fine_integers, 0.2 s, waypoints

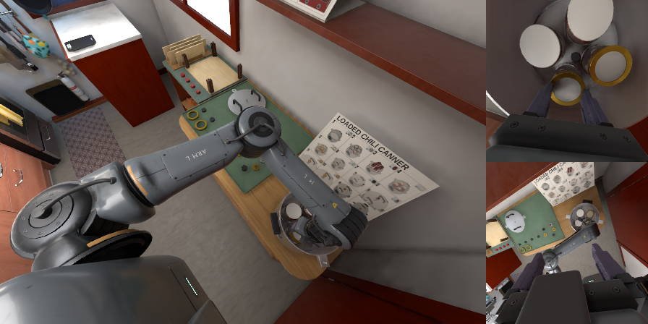R 450 -13 746, 16 11 -98, -31 -94 -16, 94. L 391 -77 116, 0 0 -100, 23 -97 0, 55. Base. Head 47 63. Camera 203 46 791, 31 33 -89, 73 -68 0
44994,-1276,74640,-29581,4953,-2168,9400,39148,-7720,11630,-31193,-3668,9,5495,0,0,0,8181,10984

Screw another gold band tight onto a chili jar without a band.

44983,-1291,74641,-29579,4951,-2171,9400,39148,-7720,11630,-30309,-8239,11,5495,-4,-5,0,8176,10984
